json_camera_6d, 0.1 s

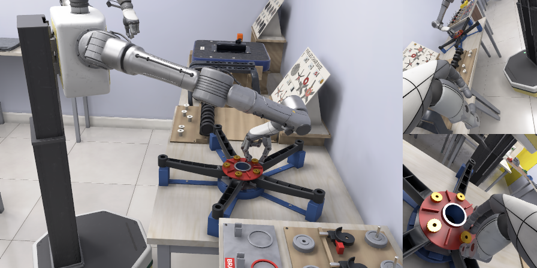R 200 87 1456, -3 88 47, -97 -14 20, 28, tips 15 29 135, 26 73 136, 7 73 135, -11 43 70. L -379 -515 2119, -4 89 46, -54 -41 74, 4, tips 17 -36 122, 19 -66 124, 7 -47 80, -11 -43 71. Base. Camera 1620, 4 -89 -46
{"right": {"position": [0.200, 0.087, 1.456], "rotation": [-0.237, 0.454, -0.859, -0.971, -0.137, 0.196], "gripper": 0.028, "thumb": [0.015, 0.029, 0.135], "index": [0.026, 0.073, 0.136], "middle": [0.007, 0.073, 0.135], "ring": [-0.011, 0.043, 0.070]}, "left": {"position": [-0.379, -0.515, 2.119], "rotation": [-0.844, 0.218, -0.490, -0.535, -0.405, 0.741], "gripper": 0.004, "thumb": [0.017, -0.036, 0.122], "index": [0.019, -0.066, 0.124], "middle": [0.007, -0.047, 0.080], "ring": [-0.011, -0.043, 0.071]}, "base": [0.000, 0.000, 0.000]}

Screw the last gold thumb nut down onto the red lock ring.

{"right": {"position": [0.200, 0.086, 1.457], "rotation": [0.246, 0.448, -0.859, -0.969, 0.082, -0.235], "gripper": 0.027, "thumb": [0.015, 0.029, 0.134], "index": [0.026, 0.073, 0.136], "middle": [0.007, 0.073, 0.135], "ring": [-0.011, 0.043, 0.071]}, "left": {"position": [-0.379, -0.515, 2.119], "rotation": [-0.844, 0.218, -0.490, -0.536, -0.403, 0.742], "gripper": 0.004, "thumb": [0.017, -0.036, 0.122], "index": [0.018, -0.065, 0.124], "middle": [0.007, -0.047, 0.080], "ring": [-0.011, -0.043, 0.071]}, "base": [0.000, 0.000, 0.000]}
